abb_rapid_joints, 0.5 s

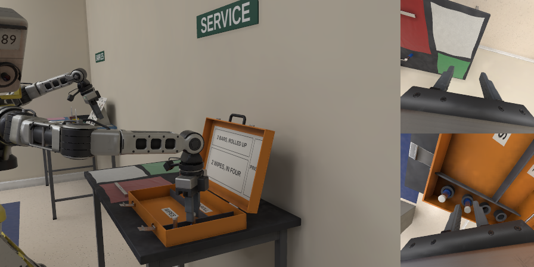R joints 77 84 -82 66 -89 84 -133, 368 -623 62, 0 0 -100, 91 42 0, 28. L joints 111 52 -89 94 -85 87 -152, 520 247 272, 36 -11 -93, 25 97 -2, 60. Torso joints 354. Base. Camera -260 -1393 450, 64 75 -16, 75 -66 -3
T_ROB_R: MoveAbsJ [76.6,84.0,-82.2,66.3,-88.9,84.1,-132.6], vmax, fine, tool0;
T_ROB_R: g_MoveTo 28.1;
T_ROB_L: MoveAbsJ [111.2,52.3,-89.2,94.0,-85.3,86.7,-151.6], vmax, fine, tool0;
T_ROB_L: g_MoveTo 59.6;
Set_torso [353.9];
Set_base [0.0,0.0,0.0];

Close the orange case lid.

T_ROB_R: MoveAbsJ [78.8,84.6,-80.2,67.1,-90.3,88.1,-132.3], vmax, fine, tool0;
T_ROB_L: MoveAbsJ [110.3,45.6,-86.6,90.1,-80.9,85.3,-135.4], vmax, fine, tool0;
T_ROB_L: g_MoveTo 56.6;
